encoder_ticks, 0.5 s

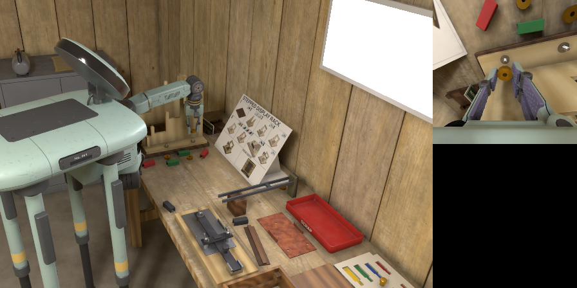R joints -61 103 85 73 87 95 109, 800 269 103, 8 12 -99, -85 53 0, 28. Torso joints 610. Base. Camera -455 -1123 1051, 63 61 -48, 71 -70 4
1354,3215,3018,2882,3036,3131,3293,28,610,0,0,2048

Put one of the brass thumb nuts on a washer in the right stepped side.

1344,3197,3030,2911,3047,3114,3276,18,610,0,0,2048
